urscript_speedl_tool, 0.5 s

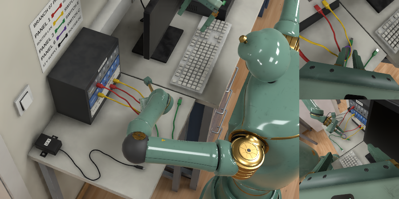R 173 1219 1260, -55 67 -50, -67 0 74, 110. L 21 1444 1032, -13 82 56, 97 0 23, 22. Base. Camera 1526, 1 81 59, 100 -1 0

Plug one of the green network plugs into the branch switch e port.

speedl(in_tool([0.000, 0.000, 0.000, 0.00, 0.00, 0.00]), a=5) # right
rq_move(0) # right
speedl(in_tool([-0.022, 0.010, 0.051, -0.03, 0.00, 0.06]), a=5) # left
rq_move(203) # left
set_base([0.000, 0.000, 0.000])
